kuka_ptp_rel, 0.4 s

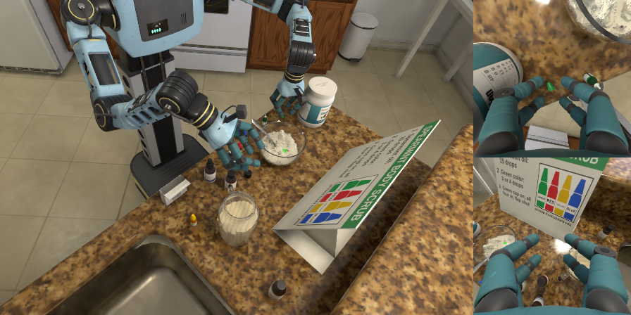R joints 49 13 -15 90 40 -85 79, 656 -120 1135, 62 45 -64, 59 -81 0, 36, tips 19 -26 131, 19 26 131, -19 26 131, -19 -26 131. L joints 69 47 -72 98 77 -94 116, 491 210 969, -1 0 -100, -38 -92 1, 24, tips 19 20 131, 19 -20 131, -19 -20 131, -19 20 131. Torso joints 751. Base. Camera 927 -445 1681, -42 43 -80, 64 76 7

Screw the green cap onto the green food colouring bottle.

R: PTP_REL {A1 0.13, A2 -0.03, A3 0.00, A4 -0.12, A5 0.01, A6 -0.03, A7 -0.01}
R: GRIP(36.2)
L: PTP_REL {A1 -1.87, A2 -0.24, A3 -0.91, A4 -0.77, A5 -1.60, A6 2.24, A7 -0.39}
L: GRIP(23.8)
